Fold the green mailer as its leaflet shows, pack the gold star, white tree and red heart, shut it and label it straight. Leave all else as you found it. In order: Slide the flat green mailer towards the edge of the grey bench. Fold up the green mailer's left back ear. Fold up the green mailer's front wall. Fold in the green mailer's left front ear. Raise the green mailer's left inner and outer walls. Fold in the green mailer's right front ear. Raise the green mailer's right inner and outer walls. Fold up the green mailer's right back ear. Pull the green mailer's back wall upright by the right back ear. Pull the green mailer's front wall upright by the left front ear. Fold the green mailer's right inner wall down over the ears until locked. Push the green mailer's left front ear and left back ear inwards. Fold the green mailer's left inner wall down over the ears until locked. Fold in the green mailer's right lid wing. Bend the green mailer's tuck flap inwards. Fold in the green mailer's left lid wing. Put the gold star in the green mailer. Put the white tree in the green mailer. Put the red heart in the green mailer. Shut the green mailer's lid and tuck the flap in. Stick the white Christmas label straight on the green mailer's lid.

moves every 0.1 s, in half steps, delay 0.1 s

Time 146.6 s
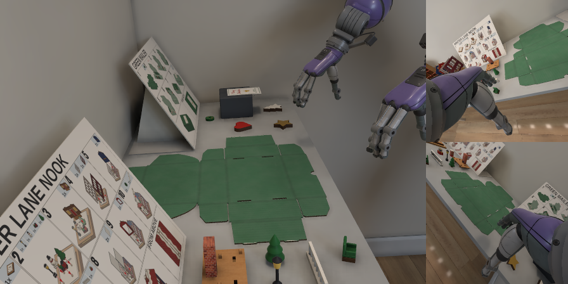C524 R572590520500600500406500466096t515488623i521606624m504606625r487607622e645519580 L583578418500600500594500534096t515512623i521394624m504394625r487393622e661563385

hold
R500498500 L500498500
Re504512502 L500496500e492508499
R500498498e512534503 Le486516499
R500500500e516552502 Le482524500
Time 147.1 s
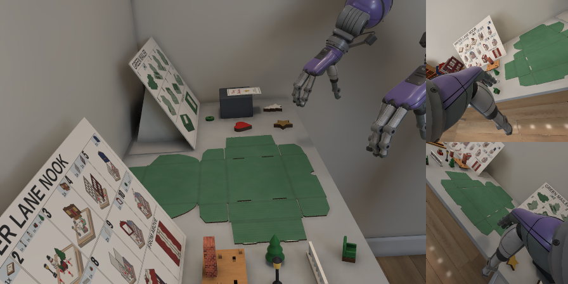C524 R572590520500600500406500466096t515488623i521606624m504606625r487607622e645520580 L583578418500600500594500534096t515512623i521394624m504394625r487393622e660563385

Re516554502 Le480522500
R500500500e512552501 L500500500e480524500
R500500500e508544499 Le482522500
Re506534499 L500502500e486518499
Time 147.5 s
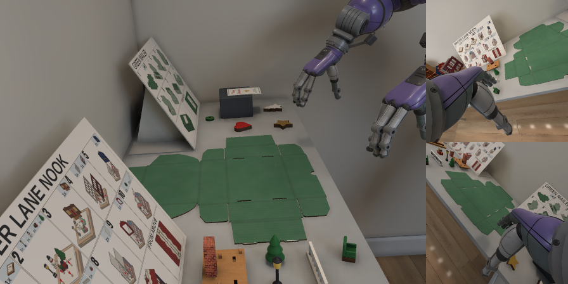C524 R572590520500600500406500466096t515488623i521606624m504606625r487607622e648531580 L583578418500600500594500534096t515512623i521394624m504394625r487393622e656568385

R500500500 Le490512499
hold
hold
hold
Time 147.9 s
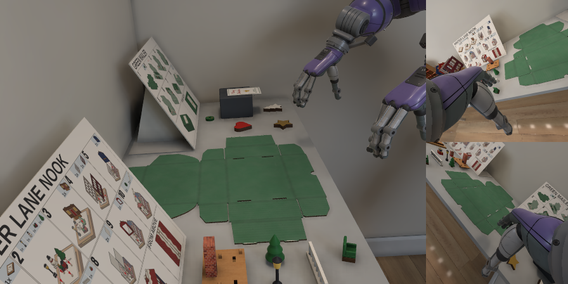C524 R572590520500600500406500466096t515488623i521606624m504606625r487607622e649536580 L583578418500600500594500534096t515512623i521394624m504394625r487393622e654571385

hold
B501500498
B505500489
B513499474
B522498456
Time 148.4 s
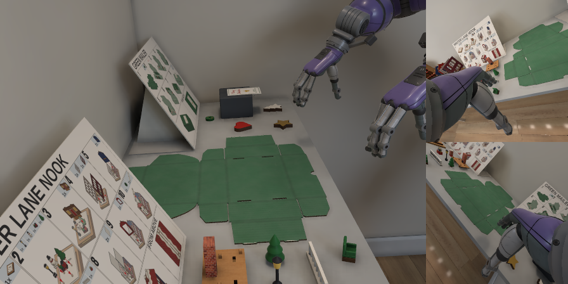C524 R572590521500600500406500467096t515488623i521606624m504606625r487607622e649536581 L582578419500600500594500533096t515512623i521394624m504394625r487393622e653571385

B529498443
B534497434
B535497431
B533497435
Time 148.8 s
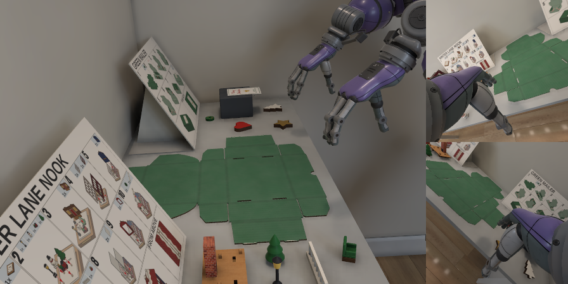C524 R571590538500600500402500482096t515488623i521606624m504606625r487607622e657536585 L566578436500600500598500518096t515512623i521394624m504394625r487393622e630571391

B529498442
B521498457
B513499474
hold
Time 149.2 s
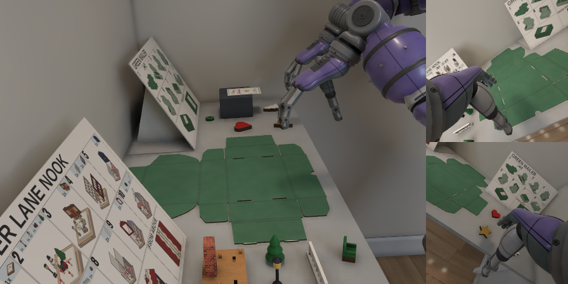C524 R572590556500600500400500498096t515488623i521606624m504606625r487607622e665536588 L550578456500600500600500502096t515512623i521394624m504394625r487393622e606571402

hold
hold
hold
hold
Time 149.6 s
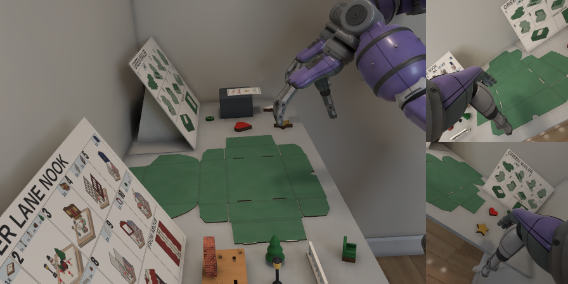C524 R573590558500600500400500500096t515488623i521606624m504606625r487607622e666536589 L549578458500600500600500500096t515512623i521394624m504394625r487393622e604571403

E501500
E514503
E541510
E572517
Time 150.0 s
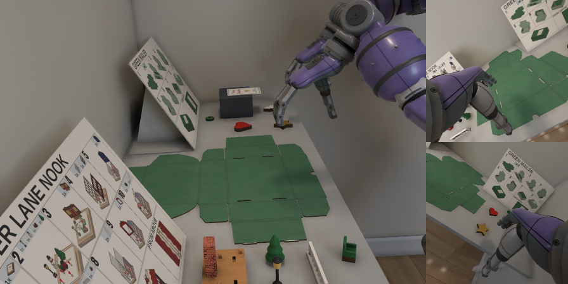C524 R573590558500600500400500500096t515488623i521606624m504606625r487607622e666536589 L549578458500600500600500500096t515512623i521394624m504394625r487393622e604571403

E590521
E587520
E562515
hold
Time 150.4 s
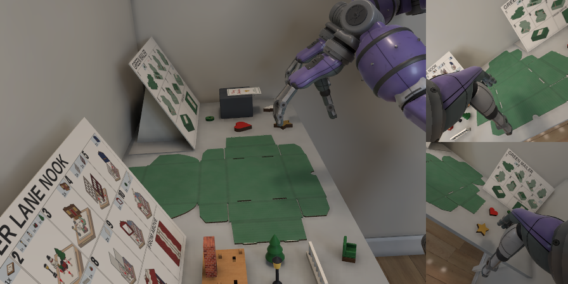C524 R573590558500600500400500500096t515488623i521606624m504606625r487607622e666536589 L549578458500600500600500500096t515512623i521394624m504394625r487393622e604571403

hold
hold
hold
hold
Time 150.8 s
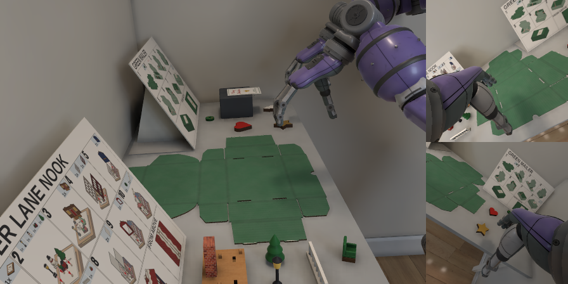C524 R573590558500600500400500500096t515488623i521606624m504606625r487607622e666536589 L549578458500600500600500500096t515512623i521394624m504394625r487393622e604571403

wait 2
Li499500500m500504500
Li498500500m500524497r500516501
Li496500500m501550480r500544493
Li495500500m502554456r502562465
Lm502534457r503547448
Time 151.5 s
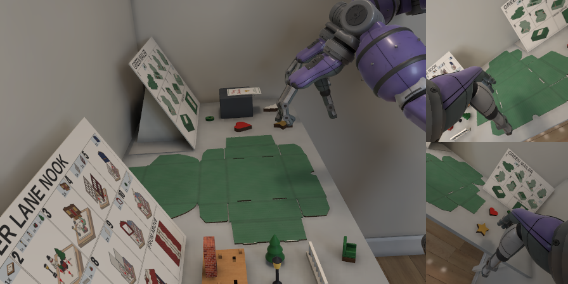C524 R573590558500600500400500500096t515488623i521606624m504606625r487607622e666536589 L549578458500600500600500500083t515512623i518395624m505434614r487426619e604571403

Lm501512474r502519457
Lr501504481
Lm500501495r500501493
R498500498 Lt500499500i500502500r500500496
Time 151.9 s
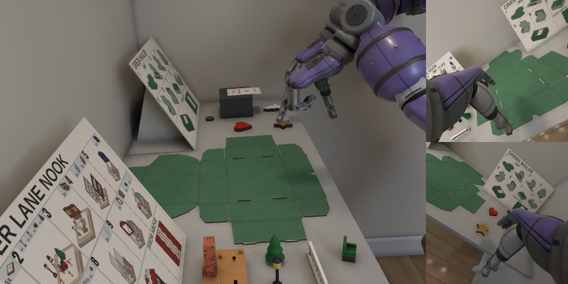C524 R573590558500600500400500500096t515488623i521606624m504606625r487607622e666536589 L549578458500600500600500500071t515512623i515396624m506456578r490460570e604571403

R482504486 L488510488500500498500t500493501i500507501
R464508476 L472524472t500488501i500512500
R452510470500500498500e390356502 L462534462500500496500t500486500i500508499
R446512466e374358478 L456538456500500494500t500487495
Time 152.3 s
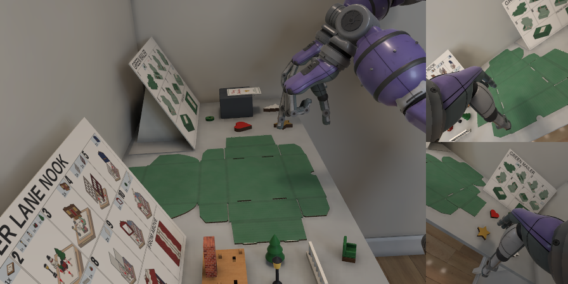C524 R568591555500600500400500500096t515488623i521606624m504606625r487607622e659527590 L545581455501600500600499500055t515503624i515408627m506456575r490460566e605571401

R432518450500500496500e358398456 L446546446500500494500t500488488i500506490
R420522440e362442442 L438554438500500494500t500488484i500511483
R416522438500500498500e380472440 L436556434500500494500t500494490i501510484
R420522444e396490438 L434558432500500494500t500495493i500503492
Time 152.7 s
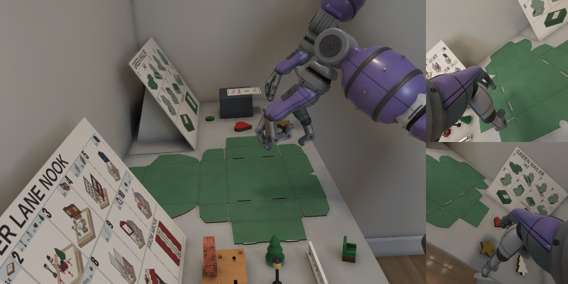C524 R553595544503600501400503500096t515488623i521606624m504606625r487607622e631505582 L534591444506600500600494500033t516486611i516420613m506456575r490460566e606570396

R426520452498500498500e414502442 L434556432500500494500t500499499i500499500
R432520460e428504444 L434556434500500494500t500492498i500507499m500500498r500500498
R434522464500500500500 L434556436502500494500t500499499i500502499m500500499r500501500
R432526464e438522444 L436558438500500494500t500495499i501506498m500500499r500500499
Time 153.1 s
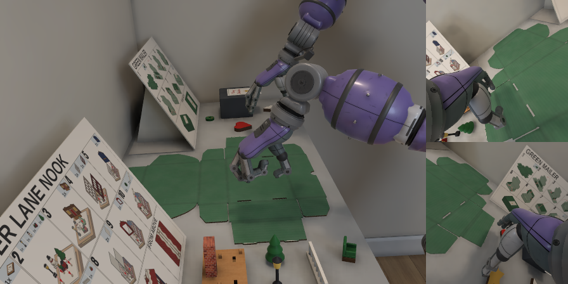C524 R538600534505600500400505500096t515488623i521606624m504606625r487607622e611504569 L520603429512599500599488500025t516481607i516425608m506456573r490460565e604567394

R422528460500500498500 L440552442500500496500t500503499i500498499m500500501r500500501
R420534462 L454550454500500496500i500498500
R422534462500500498500e458566450 L474544474
R440536470e474582472 L492536490t500501500
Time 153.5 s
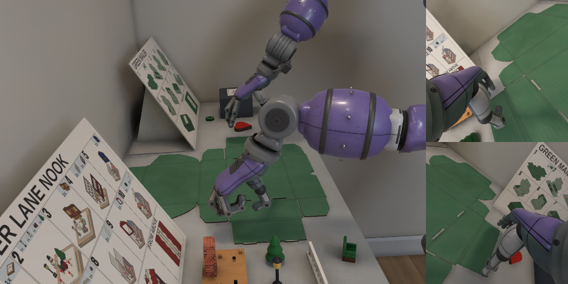C524 R522606526506600500400506500096t515488623i521606624m504606625r487607622e597508554 L510614418516599500599484500027t516482606i516424607m506456574r490460566e599562398

R468538488e488568486 L500524500
R488532496e496542494 L500514500
R498524502e500528500 L500510500
R500516502e502516502 L502510500
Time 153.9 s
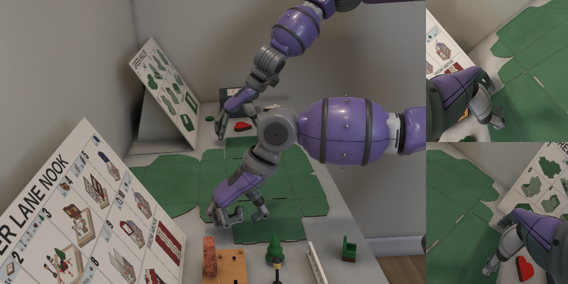C524 R516614523507600500400507500096t515488623i521606624m504606625r487607622e594522550 L509619418516599500599484500028t516483606i516424608m506456574r490460566e598562400

R500510502500502500500e500510500
R502510500e500510500
L500500500
R500502500
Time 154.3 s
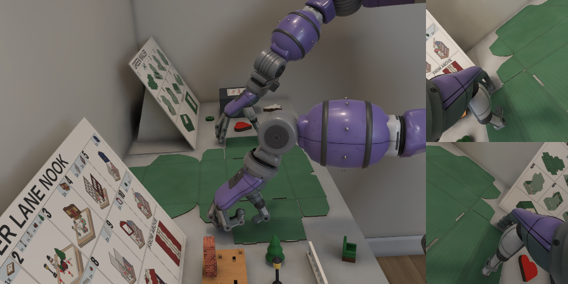C524 R516616523507600500400507501096t515488623i521606624m504606625r487607622e594525550 L509620418516599500599484500028t516483606i516424608m506456574r490460566e598562400

hold
hold
R500502500 L500502500
R500504500 L500506500
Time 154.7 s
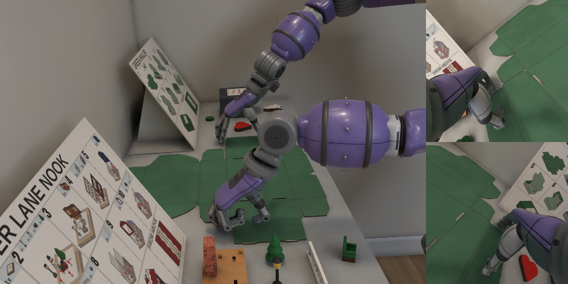C524 R516616523507600500400507501096t515488623i521606624m504606625r487607622e594525550 L509620418516599500599484500028t516483606i516424608m506456574r490460566e598562400

hold
hold
hold
R500506500 L500504500
R500508500 L500506500
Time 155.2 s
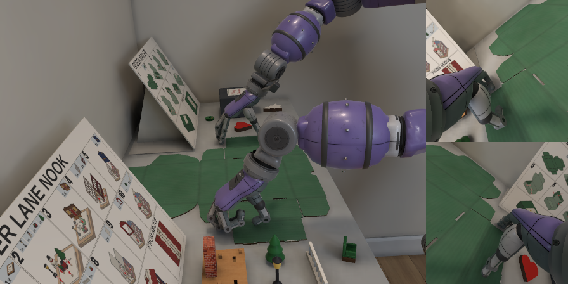C524 R516616523507600500400507501096t515488623i521606624m504606625r487607622e594525550 L509621418516599500599484500028t516483606i516424608m506456574r490460566e598562400

hold
hold
R506504500 L504502500
R510500500m500502501 L508500500i499499501
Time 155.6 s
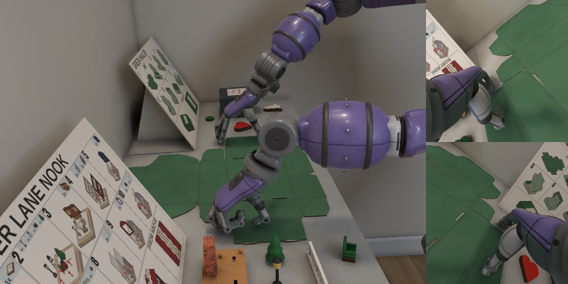C524 R516617523506600500400506501096t515488623i521606624m504605625r487607622e594526550 L509621418515599500599485500027t516483606i516424607m506456574r490460566e598562400

R512500500 L512498500
R514500500 L514498500500502498500
R524500500m500498500 L522500496500516498500
R534502500m500497500 L532500492500528500500
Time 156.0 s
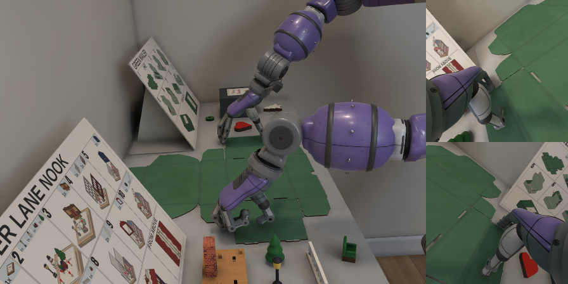C524 R519616523507600500400507501096t515488623i521606624m504609626r487607622e595525551 L512621418516599500599484498028t516483606i516423608m506456574r490460566e600564398

R546502500 L542502490500536500500
R556502502m501497500 L550502490500536500500
R562500500 L558500490500536498500
R566500500 L562500490500536498500
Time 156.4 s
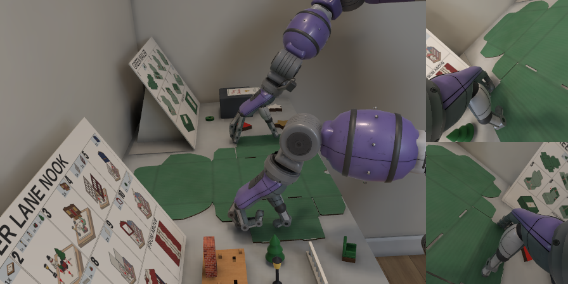C524 R529616523507600500400507501096t515488623i521606624m504607625r487607622e598523558 L521621416515599495595485474028t516483606i516423608m506456574r490460566e606568390

R564500498e526490532 L560500492502536500500i500501499
R564502500m499500500e526490530 L560502492502538500500
R558500500e522488524 L552502492500536498500
R554502500e518486518 L546500492500536498500
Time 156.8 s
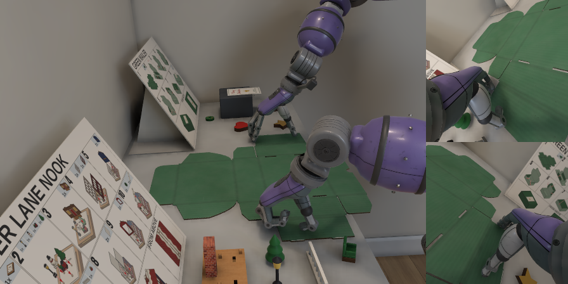C524 R542616523507600500400507501096t515488623i521606624m504606625r487607622e604521565 L534621414513599492585485450028t516483606i516424607m506456574r490460566e615571379

R542502500e510486510 L534500492500536498500
R532502500e508490508 L526502492500534500500
R520502500m500500501e504494504 L514500496500522500500
Rm500499501 Li500500501
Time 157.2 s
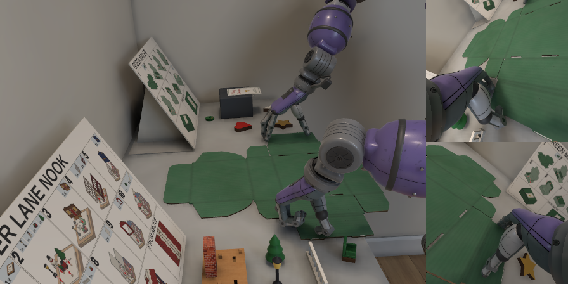C524 R550616523507600500400507501096t515488623i521606624m504607625r487607622e607519568 L540621412511599489570484431028t516483606i516424607m506456574r490460566e619570374

hold
hold
R498482500
R500462500500498500500
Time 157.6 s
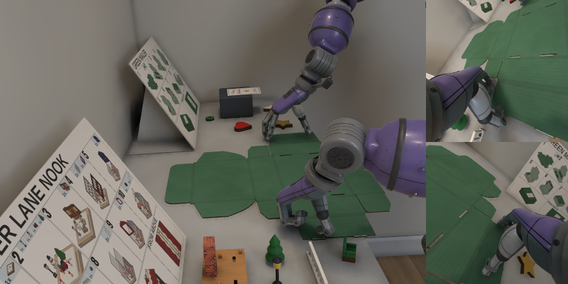C524 R551616523507600500400507501096t515488623i521606624m504607625r487607622e608518568 L541621412511599488569484430028t516483606i516424608m506456574r490460566e619570374

R516450500500490502500 L500500500
R536448502500480502500
R554452504498470502500
R566458504498466502500
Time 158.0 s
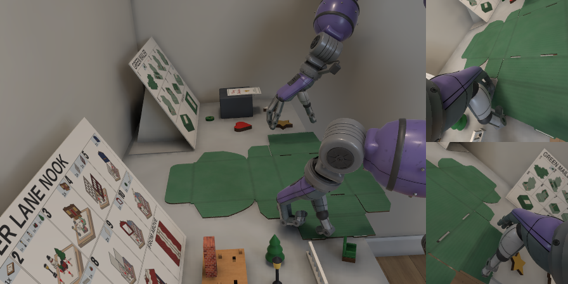C524 R555606523505600501401505491096t515488623i521606624m504606626r487607622e613512572 L540621412511599489569484430028t516483606i516424608m506456574r490460566e619570374

R570462504500464502500
R570460502500464502500
R570460502498464502500
R568462504498464504500
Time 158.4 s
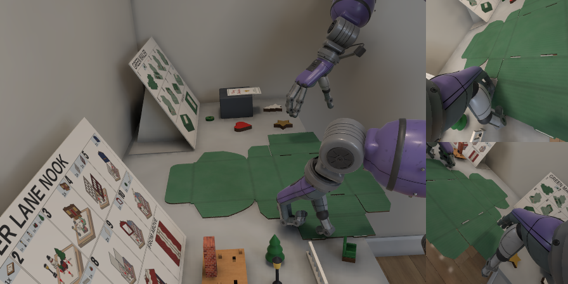C524 R570597524503600501406503465096t515488623i521606624m504606626r487607622e628508581 L540621412511599489569484430028t516483606i516424608m506456574r490460566e619570374

R562464504498468502500
R554468502500472502500e578514524
R538478502500480500500e558518516
R524488500500486500500e538514510
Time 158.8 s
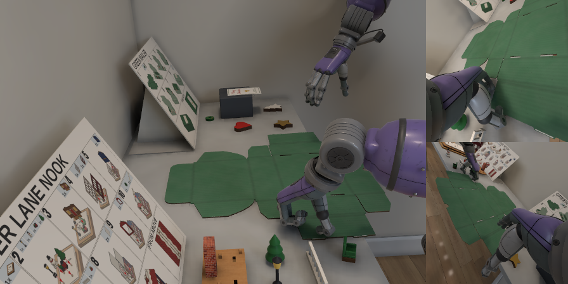C524 R582590524500600500416500446096t515488623i521606624m504606626r487607622e645509588 L541621412511599489569484430028t516483606i516424608m506456574r490460566e619570374

hold
hold
R500500502 L500500500
hold
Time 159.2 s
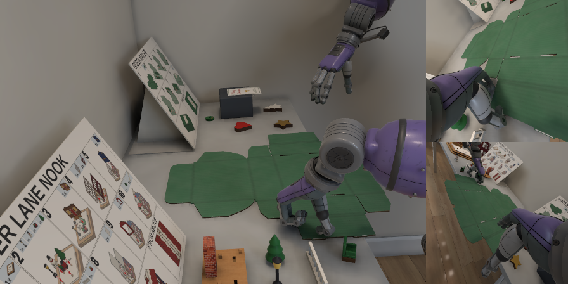C524 R584589524500600500419500442096t515488623i521606624m504606626r487607622e650511589 L540621412511599488569484430028t516483606i516424608m506456574r490460566e619570374

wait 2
R498500502
R496502510500502500500e508510502
R492504518502504502500e512522502
R488508526502506502500e520532504
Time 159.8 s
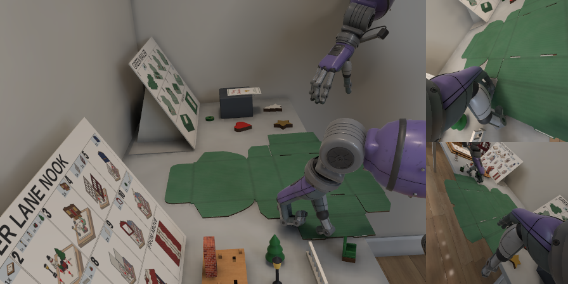C524 R584589525500600500418500443096t515488623i521606624m504606626r487607622e650512589 L541621412511599488569484430028t516483606i516424608m506456574r490460566e619570374

R486512530504504500500e522544506
R484516530502504500500e520556504
R484520524502502498500e520566498
R484524512500498498500e510574496
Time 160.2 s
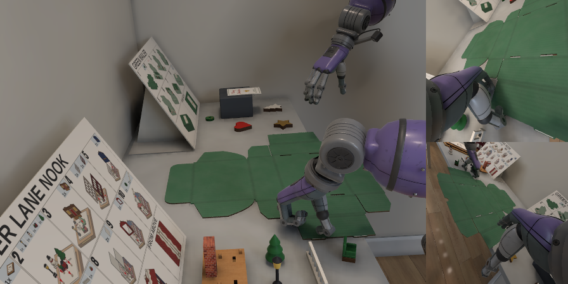C524 R581592531499600502416501445096t515488623i521606624m504606626r487607622e655520590 L541621412511599489569484430027t516483606i516424608m506456574r490460566e619570374

R480528494498492496500e498588490
R480532478496484496500e484590482
R476528458494476496500e470586476
R476524438494470496500e454582468
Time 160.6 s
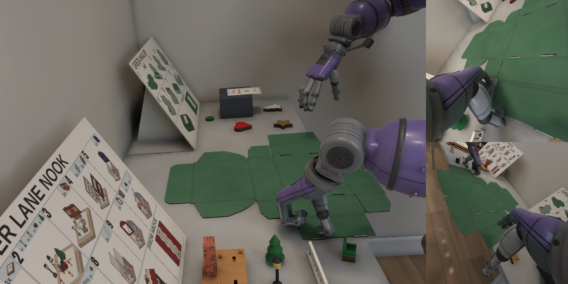C524 R577597530502600501419502441096t515488623i521606624m504606626r487607622e655537588 L541621412511599488569484430028t516483606i516424608m506456574r490460566e619570374

R474514424494464496500e440574462
R474508410494456498500e428564456
R476498408496452502500e422548452
R478490406498450504500e420536450
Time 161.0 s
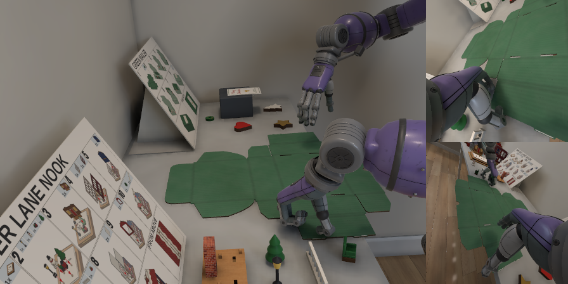C524 R572601515505600497437501422096t515488623i521606624m504606626r487607622e643553580 L541621412511599488569484430027t516483606i516424608m506456574r490460566e619570374

R482486412500454504500e422524450
R486482420500456506500e428512454
R492480432502462506500e440504460
R494482446502468506500e450500464
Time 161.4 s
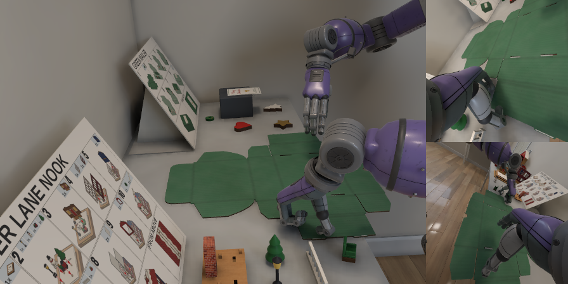C524 R568598497503600498468499405096t515488623i521606624m504606626r487607622e626559570 L541621412511599488569484430027t516483606i516424608m506456574r490460566e619570374

R496486462502476504500e464496474
R498492476500484502500
hold
R500500498500498500500
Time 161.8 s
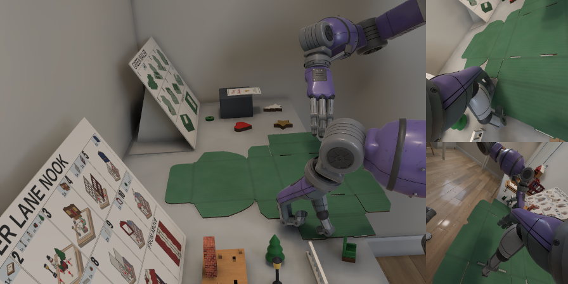C524 R567595488500600500486500401096t515488623i521606624m504606626r487607622e618558564 L541621412511599488569484430027t516483606i516424608m506456574r490460566e619570374

hold
hold
R478526486 L496482500
R456554472 L492466502502504500500
R446568464 L482470514506514502500
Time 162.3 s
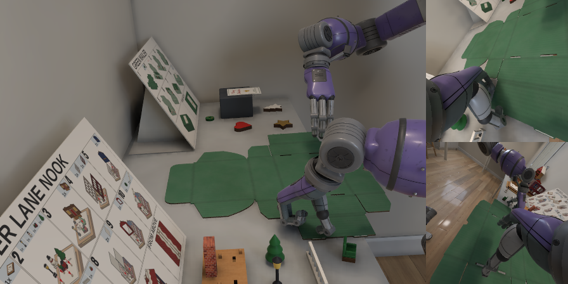C524 R566597487500600500487500401096t515488623i521606624m504606626r487607622e617559562 L541620412511599488569484430027t516483606i516424608m506456574r490460566e619570374

R448564466 L478488524512524506500
R456560472500502502500 L476498534514532508500
R466550478500502502500 L476502534514532508500
R482542488 L476504534514534510500
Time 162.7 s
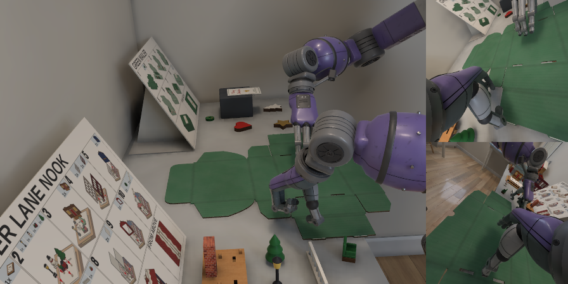C524 R555610480500600500487500401096t515488623i521606624m504606626r487607622e611565551 L536616417506600494558491419027t516483606i516424608m506456574r490460566e615568376

R492532496 L476504532514534510500
R500524502 L476504532514534508500
R504516504 L476506532514532508500
R506520506 L482514526512524506500
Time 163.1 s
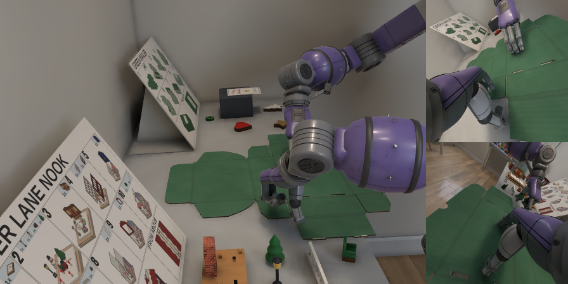C524 R553617478500600499486499401096t515488623i521606624m504606625r487607622e611567548 L531616424500600504537503407027t516483606i516424608m506456574r490460566e608567384

R506522504 L486520518508516506500
L492522510
R506520504 L496520504
L498514502
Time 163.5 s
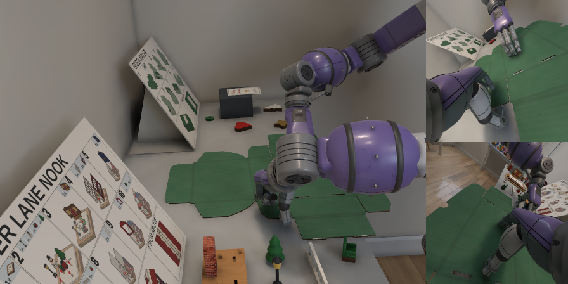C524 R553617478498600498486497401096t515487623i521606624m504607625r487607622e612568548 L528620428497599510524511404027t516483606i516424608m506456574r490460566e604565391

hold
Rm501499501
hold
Rt502501500m501498502
L498502506
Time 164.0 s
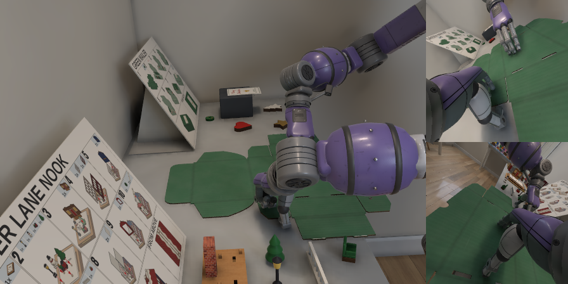C524 R553617479498600498486497401096t514488623i521606624m504607624r487607622e612568548 L528621429496599510525510404027t516483606i516424608m506456574r490460566e604566391

Rm501498502 L498502514
L498502520
Rm501497502 L498500516t501500500
L500498512
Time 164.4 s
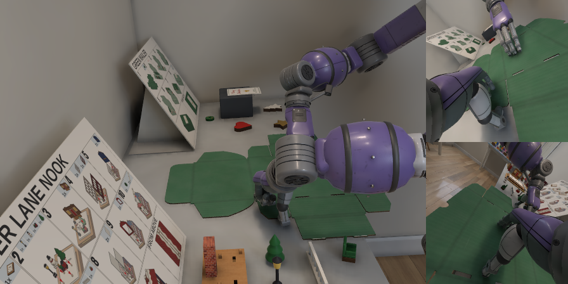C524 R553617479498600497486497401096t515487622i521606624m504607625r487607622e612568549 L528621431496600509525510404028t516484607i516424608m506456574r490460566e604566392

L500492512
L500486512
L500480512t502497499
Rt502503501 L500474516t502496498
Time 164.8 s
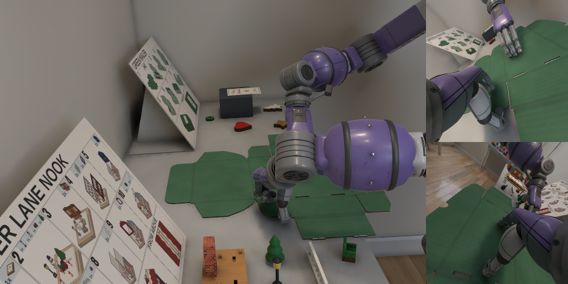C524 R553617479498600497486497401096t515487622i521606624m504607625r487607622e612568549 L528619432496600509525510404030t515485608i516424608m506456574r490460566e604566392

Rt502504501 L500470520t503496498
L500470526504500500500
Rt501505501 L500476528t504496498
Rt500505501 L500478530506500500500t504496498
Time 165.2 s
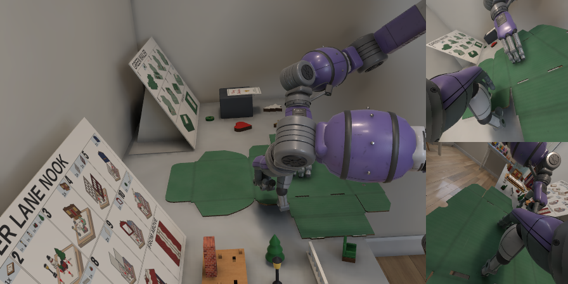C524 R553617479498600497486497401096t517488623i521606624m504605625r487607622e612568549 L528613434496599510524511404029t515484607i516424608m506456574r490460566e604565391

L500482526508500500500t504496498
L500492508512500500500
Rt499503500 L500504486514500502500
Rm500499502 L498514474514500504500
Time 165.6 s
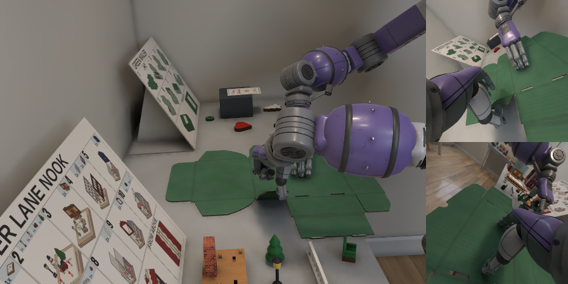C524 R553617479498600497486497401096t517489623i521606624m504606625r487607622e612568549 L528609436496599515524516404025t517480606i516424608m506456574r490460566e604565391

Rt498503500 L496518470512498504500t500501500
Rm500499502 L496522478510498502500t498503501
Rt498503501m500499501 L498530486508500500500
Rt498504501 L498534490506500502500
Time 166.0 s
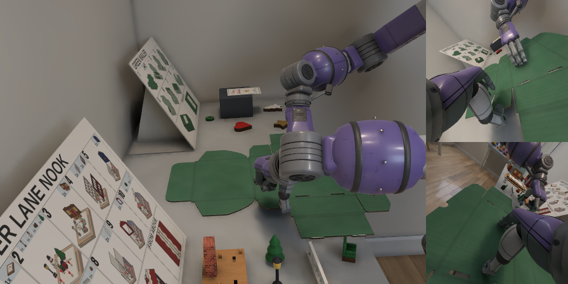C524 R553617479498600497486497401096t516490622i521606624m504606626r487607622e612568549 L528613431494597524524524406026t517481606i516424608m506456574r490460566e605567389

L498532492504500502500
Rt498504501m500500501 L498522494
Rt497503501 L498508498502500500500
hold
